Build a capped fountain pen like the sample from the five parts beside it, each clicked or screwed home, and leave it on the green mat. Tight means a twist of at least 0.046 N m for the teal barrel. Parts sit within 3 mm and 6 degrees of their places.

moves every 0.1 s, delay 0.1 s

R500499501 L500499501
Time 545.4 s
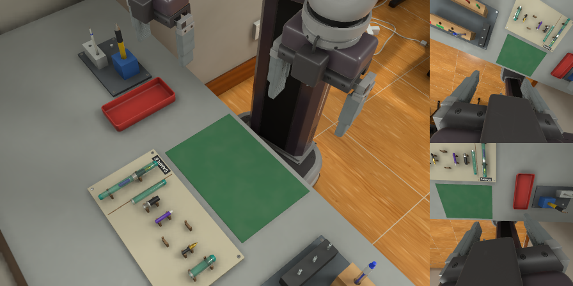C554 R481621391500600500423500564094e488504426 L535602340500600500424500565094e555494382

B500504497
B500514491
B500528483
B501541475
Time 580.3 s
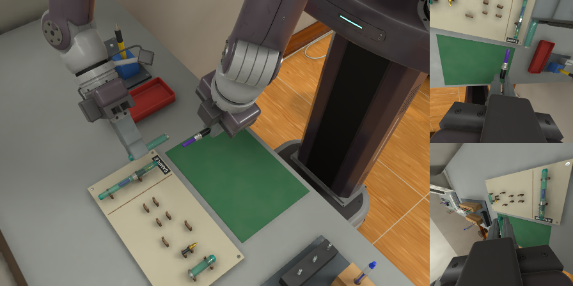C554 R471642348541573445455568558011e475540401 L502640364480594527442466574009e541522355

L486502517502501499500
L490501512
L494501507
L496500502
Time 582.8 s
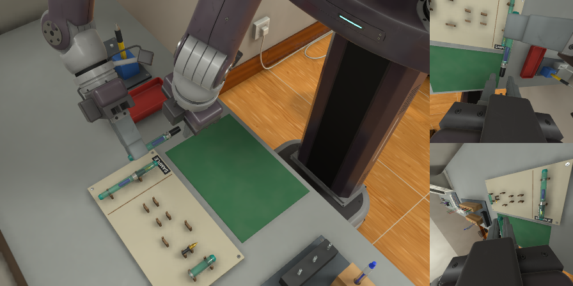C554 R471642348541573445456569558011e475540401 L490641366482594530442466574026e533527356

R502500501502508494500 L511494502504485496500
R502500502503514491500 L508495498507477493500
R502500503504519488500 L506495496509472492500
R501501503505522486500 L505494495509470491500
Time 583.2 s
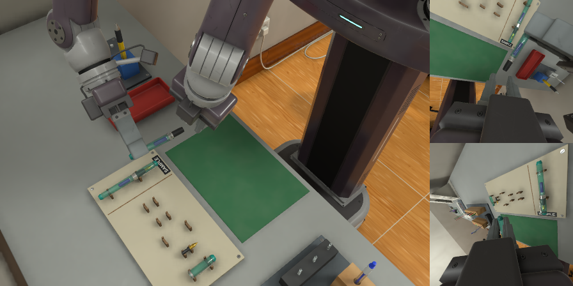C554 R471643349540571441473570566011e474541402 L494639366481593532422466552026e535524356

R502501503505523485500 L504494494509470491500
R502501503504523485500 L504495494510470491500
R502501504504523485500 L505495495510470491500
R501501504505523484500 L505494494510470490500
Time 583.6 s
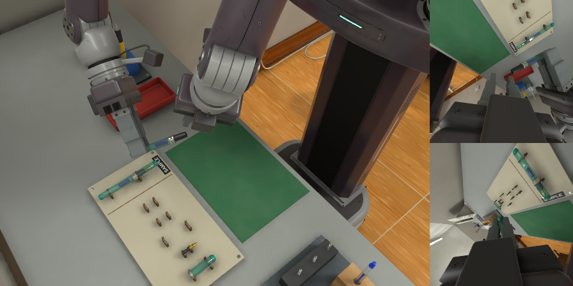C554 R472643350533566433515567573011e473541403 L495636364479591536403475505026e536522352

R501501504505522485500 L505494494510471490500
R502502504505523485500 L504495495510471490500
R501502504505523485500 L504494495510471490500
R501501504505522485500 L505494494511471490500
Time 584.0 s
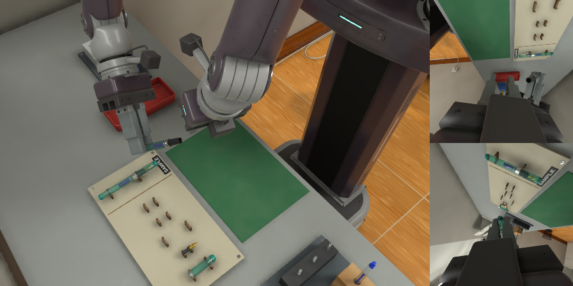C554 R472645351524564427555553565011e473541404 L497634361476589540409494459026e537520348

R501501504504520487500 L504494494511471490500
R501501503504517489500 L504495494511471489500
R501501502503512493500 L502495494511472490500
R501500502501506497500 L499496494511472490500
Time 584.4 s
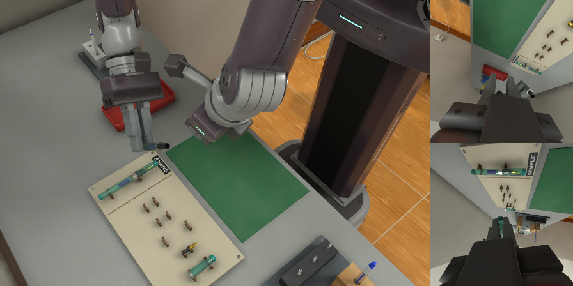C554 R472645353515565426580536548011e473540404 L498632358472586543437518424026e538519345

R501499501500502499500 L497497495512472490500
L495498495512473490500
L495498494512473490500
L494497494512474491500
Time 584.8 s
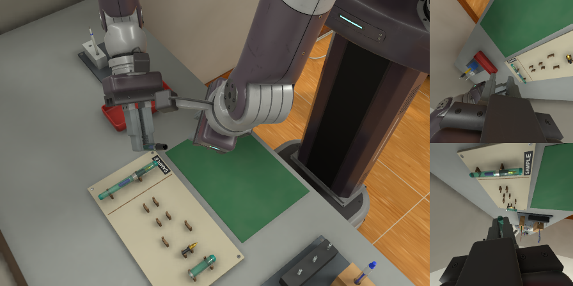C554 R472646353514565425582534545011e474540404 L496631355467583546478540411026e539520341

L494497494513474491500
L494497493513473490500
L494498493514473489500
L494498494515473489500
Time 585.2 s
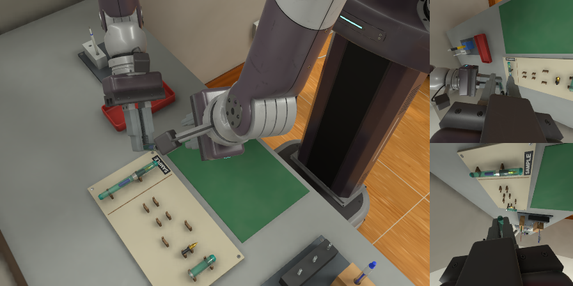C554 R472645353514565425582534545011e474540404 L493630352461579547521558421026e539521338

L494497493515473490500
L494497493516473489500
L494497493517474489500
L494497493517474489500
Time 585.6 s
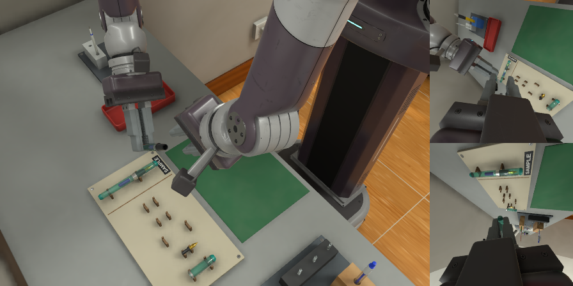C554 R472645353514565425582535545011e474540404 L490629349455575549559566454026e539522335

L493497494517475490500
L494498494517475489500
L494497493517476489500
L495497494516479491500
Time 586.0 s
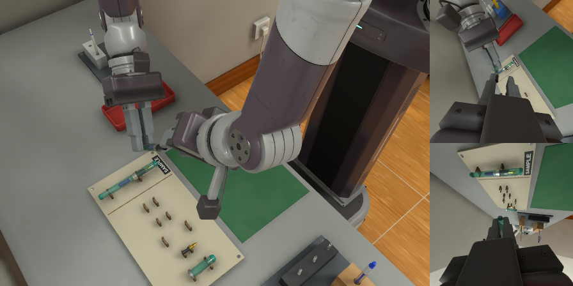C554 R472646353514565425582534545011e474540404 L486628346449570550580559498026e539524332

L496498496512484494500
L498498497507490496500
L500499499503496498500
hold
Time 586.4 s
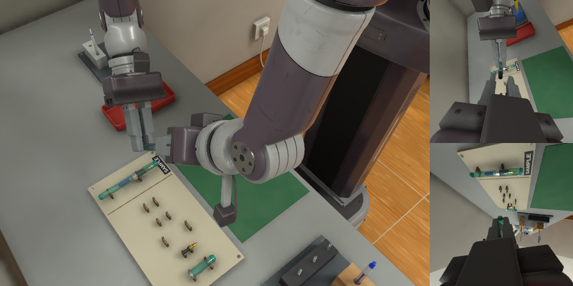C554 R472646353514565425582534545011e474540404 L484627344445567550583550524026e539526330

hold
hold
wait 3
L500499501502498499500
L498501502504495497500
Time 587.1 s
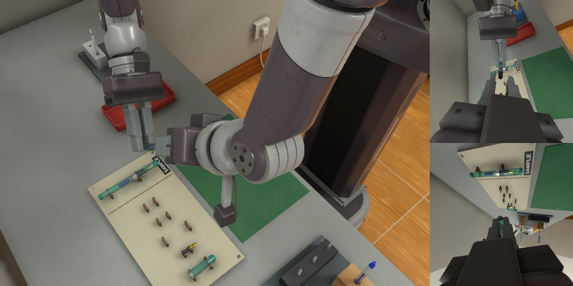C554 R472645353514565425582534545011e474540404 L484627344445567550583549525026e539526330

L496504504504495497500
L494507506504496497500
L494508507
L494507506501499500500
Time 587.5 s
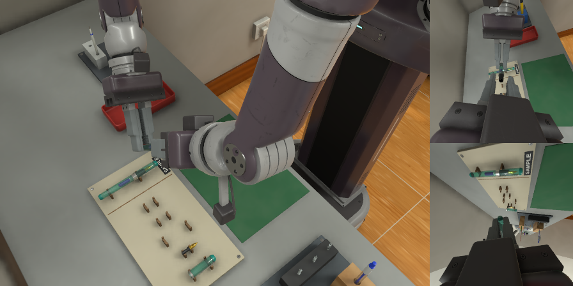C554 R472646353514565425582535545011e474540404 L482630346445567551584543533026e537528331

L497504504
L500501502
hold
L501499501500500500494
hold
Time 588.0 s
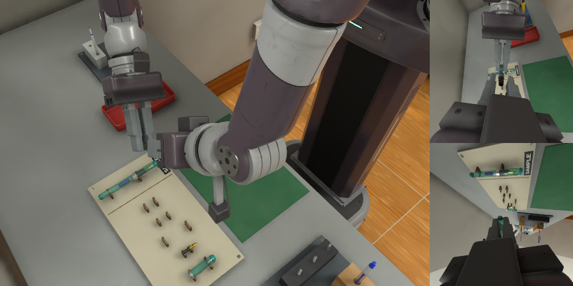C554 R472645353514565425582534545011e474540404 L480632347445566551583543534026e535530331

L501499500499500500494
hold
L501499501500500500495
hold
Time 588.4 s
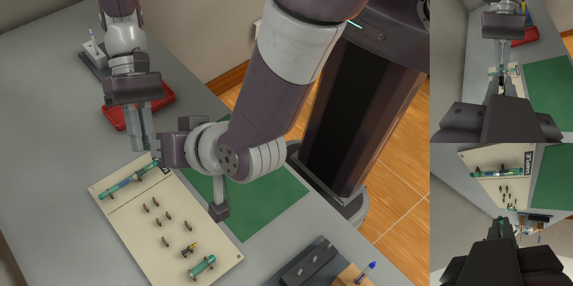C554 R472646353514565425582534545011e474540404 L480632347445567550584543534015e535530332

L501499501500500500497
hold
L501499501500500500497
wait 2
R501499501501499499500 L501499501487517512500
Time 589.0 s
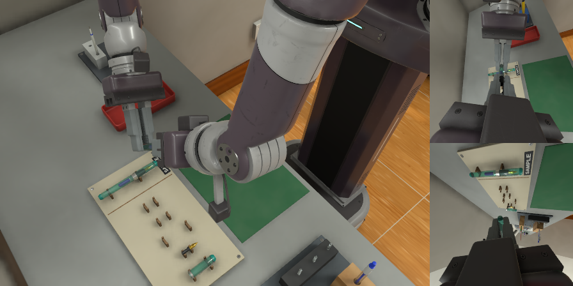C554 R472645353514565425582534545011e474540404 L481632347445567550584543534010e535530332

R501500501502498498500 L501499501473534524500
R501500500502497498500 L501499500468539528500
R500499500502497498500 L501499500468539528500
R501499501503498498500 L501499501468538528500
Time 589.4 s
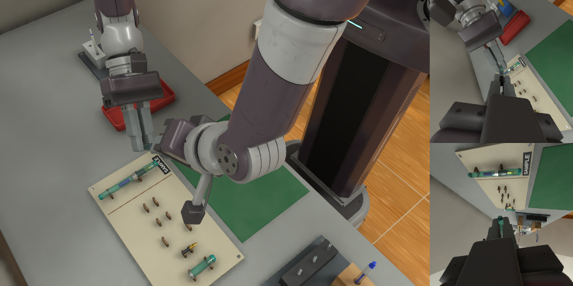C554 R472646353518566427581532549011e474540404 L480632347445567550570570483010e536530332

R501499501503498498500 L501499501468539528500
R501499501502498498500 L501499501468539528500
R501499501502497498500 L501500501468539528500
R501499500502497498500 L501500500468539528500
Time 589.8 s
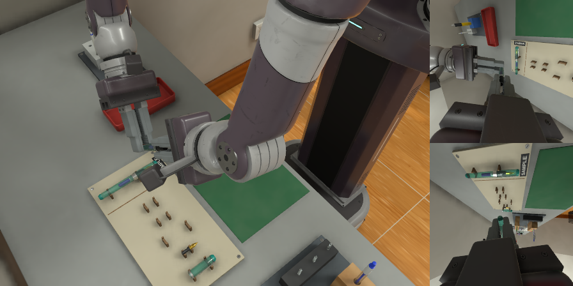C554 R472646353522569431580527553011e474539404 L480632347445567550508564424010e536531333

R501499500502497498500 L501499500469539528500
R501498501502498497500 L501499500468539528500
R501499501502498497500 L501499501468539528500e500501500
R501499501501497498500 L501500500468539528500
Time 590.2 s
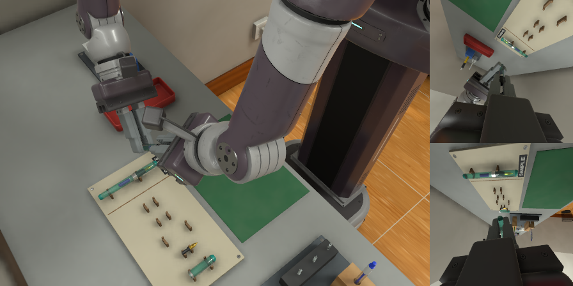C554 R472646353527571435579522558011e474539404 L480632347445566551441511420010e538531334

R501499501502497498500 L501500500468538528500
R502498501502497498500 L501499500468538528500
R502498501501497498500 L501499500468539528500
R502499502502497497500 L501499500468539528500
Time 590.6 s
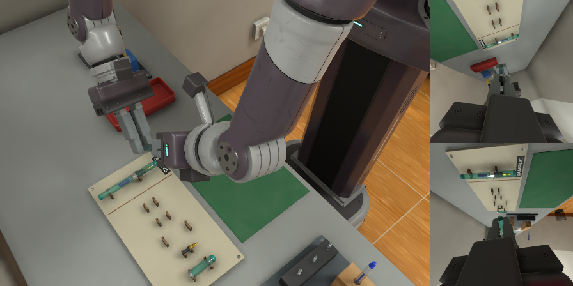C554 R472646353532572439577518562011e473539403 L480632347445566551417450475010e539532334

R502499501502497497500 L501499500468538528500
R501499501501497498500 L500499500467538528500
R501498501502497498500 L500499500467538528500
R502498501502497498500e501501499 L500499500468538528500e502502501
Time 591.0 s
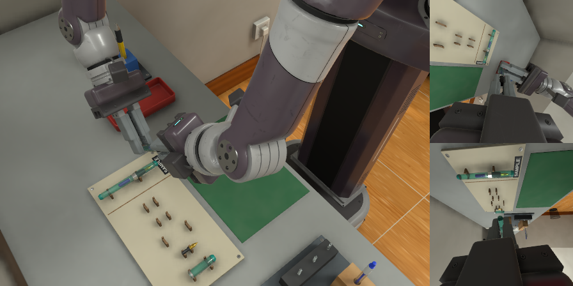C554 R472646353537573442575513565011e473540403 L480632347445567551455425549010e541533336

R502499501502497498500 L501499500468539528500
R502499501502496498500 L500499500468539528500
R502499501502496498500 L500499500468538528500
R502499501502497498500 L500499501468538528500
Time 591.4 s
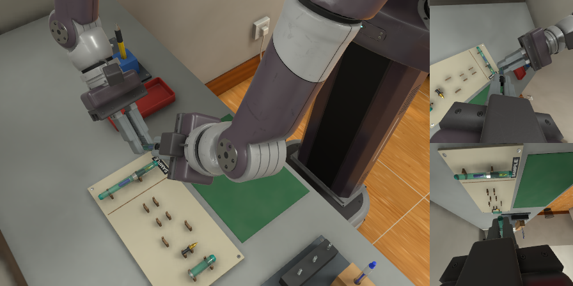C554 R472646353542574447572508569011e473541403 L480632347445566551526456586010e542535337

R502499501502497498500 L500499501467538528500
R502499501502497498500 L500499501467538528500
R502499500502497498500 L500499500470536526507
L501499500482522516500
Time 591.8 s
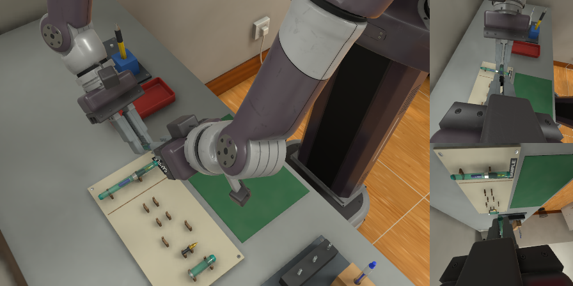C554 R472646354547574451569504572011e473543402 L480632347445567550578519560010e545537339

L501499501494507506500
hold
hold
hold
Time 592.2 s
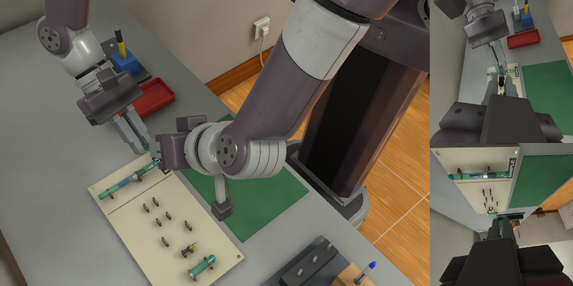C554 R472646354549574453568502573011e473544402 L480632347445566551583539539017e546538340

R500499501499501501500 L501499500514483488500
R500499501498502502500 L501499500528467476500
R501499500497503502500 L501500501532462472500
R501499500498503502500 L501499501532461472500
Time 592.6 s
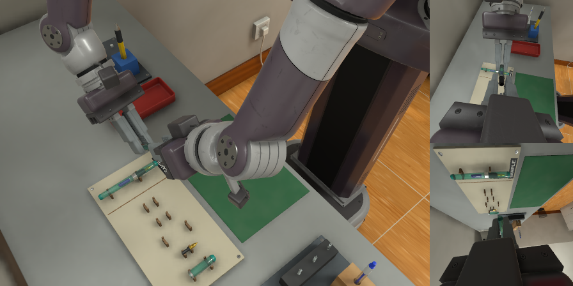C554 R472646353546574450569505572011e473543402 L480632347445566551571505570017e545537339

R501500501498503502500 L501499501532461472500
R501499501498503502500 L501499501532462472500
R500499500497503502500 L501499500532462473500
R500499500497503502500 L501500500532461472500
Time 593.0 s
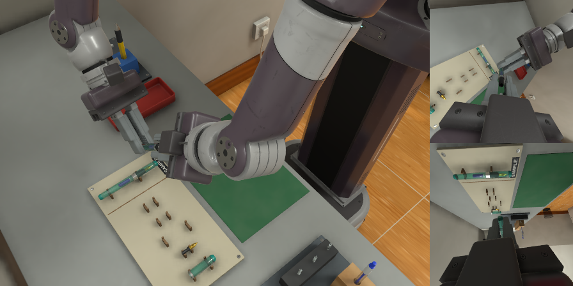C554 R472646353541573446572510568011e473541403 L480632347445567550510445583017e542534337

R501499501498503502500 L501499501532461472500
R501499501498503502500 L501499501532461472500
R501499500498503502500 L501499500532462473500
R500499500498503502500 L501499500532462473500
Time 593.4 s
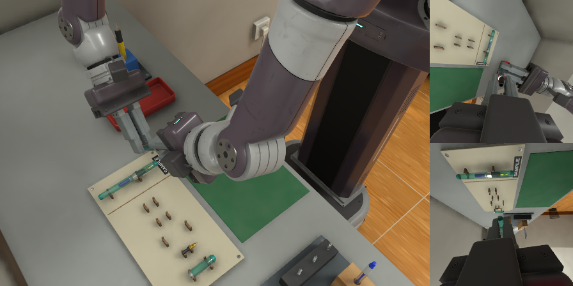C554 R472646353537572442575514565011e473540403 L480632347445567550442426535017e540533335

R501499500497503502500 L501500501532461472500
R501499501497503502500 L500499501532461472500
R501499501498503502500 L501499501532461472500
R501499500498502502500 L501499500532461473500
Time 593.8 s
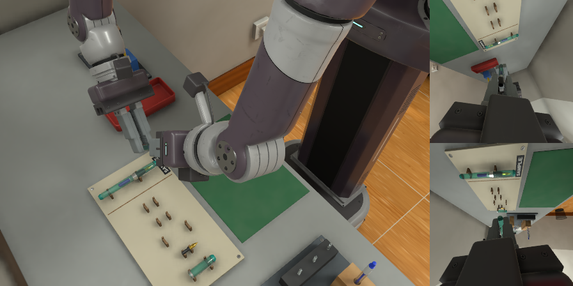C554 R472646353532571437577519560011e473540404 L480632347445567551417462460017e538532334

R501499500498502502500 L501499500531461473500
R501499501498503502500 L501499501532462472500
R501499501497503502500 L501499501532462472500
R500499500497503502500 L501500500532461472500
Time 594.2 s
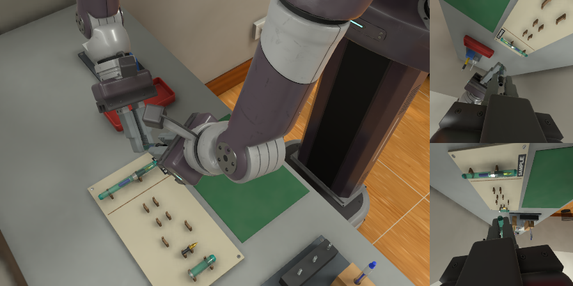C554 R472646353527570434579523557011e473539404 L480632347445567551453526416017e537531333

R500499500498503502500 L500499500531461473500
R501499500498503502500 L501499501531461473500
R501499500497503502500 L501499501532461472500
R501499501497503503500 L501499500532461472500
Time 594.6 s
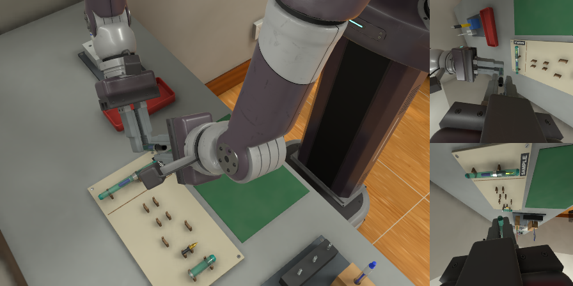C554 R472646353522568430581528552011e473539404 L480632347445567550524570433017e536531332

R501499501498503502500 L501499500532462472500
R501499500498503502500 L501499501532461472500
R501499500498502502500 L501500501532461472500
R501499501498502502500 L501499500529464475494
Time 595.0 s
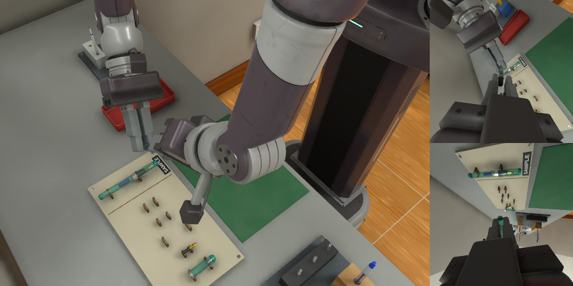C554 R472646353516566427582532547011e474539404 L480632347445567550577564500017e535530332

R500499501 L501499501518478484500
R500499501499501501500 L501499501506493494497
hold
R501499500 L501499500500500501497
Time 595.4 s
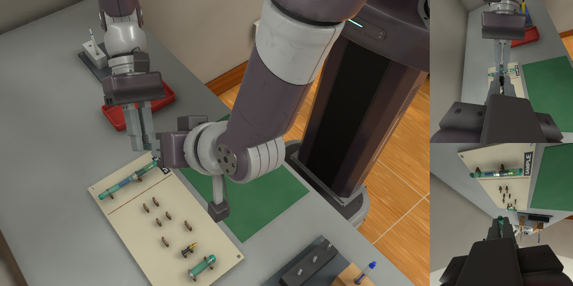C554 R472646353514565425582535545011e474540404 L480632347445567551584543534010e535530332

hold
hold
hold
R501499501501499498500 L501499501486517512497
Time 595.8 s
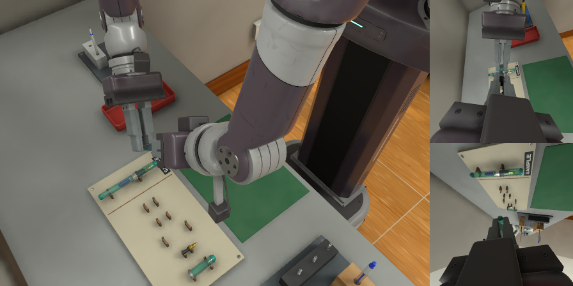C554 R472646353513565425582535545011e474540404 L480632347445566551583543534010e535530331

R501499501502498498500 L501499501472533524500
R501499501502497498500 L501499501468538527500
R501499500502497498500 L501499501468539528500
R501499500502498498500 L501499500468539528500
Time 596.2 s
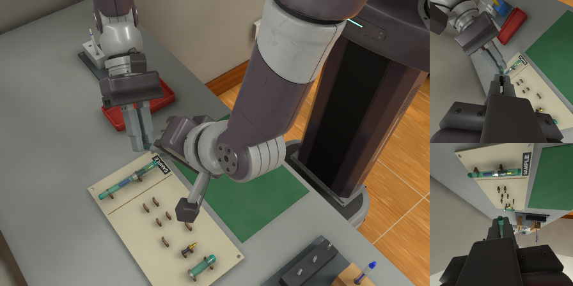C554 R472646353518567428581531549011e474539404 L480632347445567550564572474010e535530332

R501499500502498498500 L501500500468539528500
R501499501502498497500 L501500501468539528500
R501499501502497497500 L501499501468539528500
R501498501502497498500 L501499501468539528500
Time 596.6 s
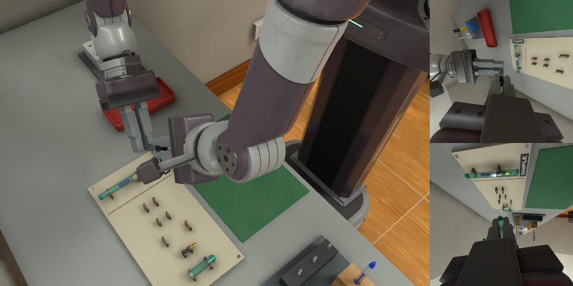C554 R472646353523569431580527554011e474539404 L480632347445567550499559420010e536531333

R501499501502498498500 L501500501469539528500
R501498500502498497500 L501499500469538528500
R501498500502497497500 L501499500468538528500
R501498501502497498500 L501500500468539528500
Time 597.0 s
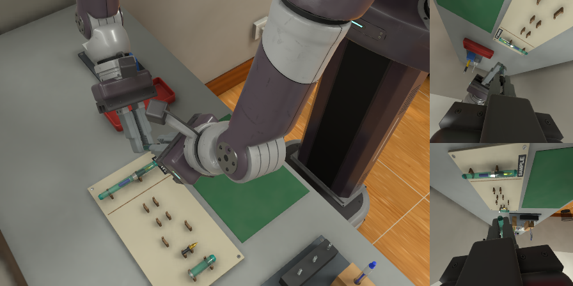C554 R472646353528571435579522558011e473539404 L480632347445566550435503424010e537532333

R501499501502497498500 L501500501468539528500
R501499501501497498500e500502500 L501500500468538528500e500501501
R501499501501498497500 L501500500467539528500
R502498501502497497500 L500499500467539528500
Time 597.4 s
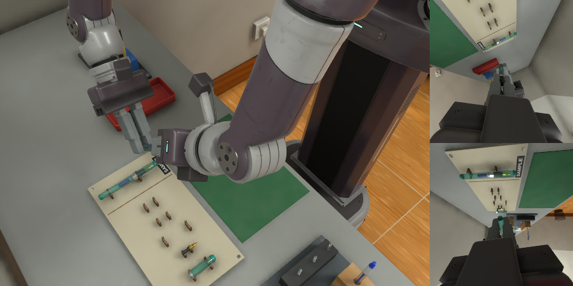C554 R472646353533572439576518562011e473540403 L480632347445566551419444485010e539532334

R502498502502497498500 L501499501468538528500
R502498501502497498500 L501499500468539528500
R502498501502497498500 L500499500468539528500
R502499501502497497500 L500499500468538528500
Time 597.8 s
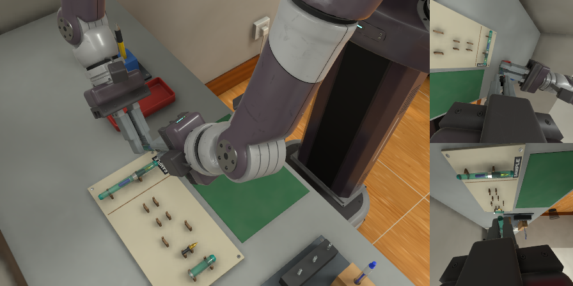C554 R472646353538573443574513566011e473540403 L480632347445566551463426556010e540533335

R502499501501497497500 L500499500468538528500
R501499501501497498500 L500499501467538528500
R501499501502496498500 L500499501467538528500
R502499501502497498500 L500499500468538528500
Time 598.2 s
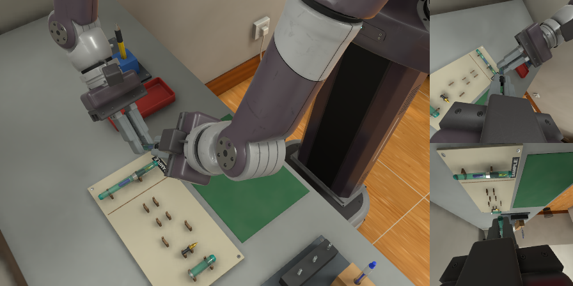C554 R472646353543573447572508569011e473542403 L480632347445567550534463586010e543535337

R502499500502497498500 L501499500468539528500
R502499500502497498500 L501499500468538528500
R502499501502498499500 L500499501470536526507
R501499501501499499500 L500499501482522516500
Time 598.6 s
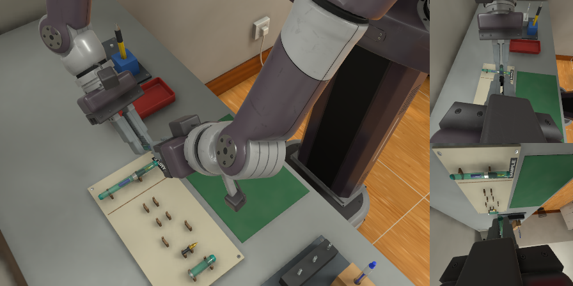C554 R472646353548574452569503573011e473543402 L480632347445567551581526553010e546537339

L501499501494507506500
hold
hold
hold
R501499500499501501500 L501500501514483488500
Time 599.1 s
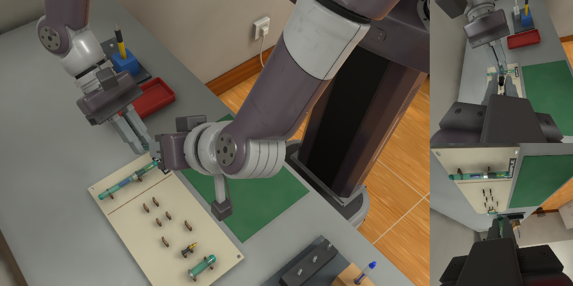C554 R472646354548573453568502573011e473544402 L480632347445566551583539539017e547538340

R501499500498502502500 L501500501527467476500
R501499501498502502500 L501499500531462473500
R501499501498503502500 L501499500532462472500
R501499500498503502500 L500499501533461472500
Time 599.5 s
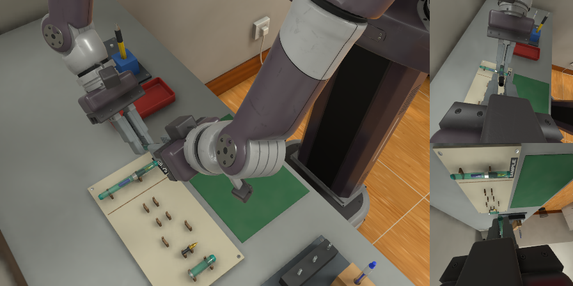C554 R472646353546573450570505572011e473543402 L480632347445567550565497576017e545537339

R500499500498503502500 L501499501532461472500
R500499501498503502500 L501499501532462472500
R501499501497503503500 L501499501532462473500
R501499500497503503500 L501500500532461473500
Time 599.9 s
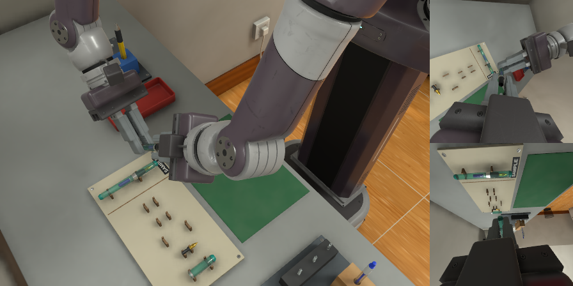C554 R472646353541573446573510568011e473541403 L480632347445567551501440580017e542535337

R501499501498503502500 L501499500532461472500
R500499500498503502500 L501499501532461472500
R501499500498503502500 L501499501532462472500
R501499501497502502500 L501499500532462473500
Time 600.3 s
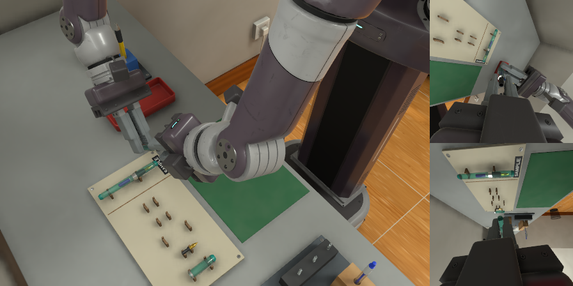C554 R472646353536572441575515564011e473540403 L480632347445567550436428525017e540533335

R501499501497502502500 L501499500531461473500
R501499500498503502500 L501499501532461472500
R501499500498503502500 L501499501532461472500
R501499501498503502500 L501499500532461473500
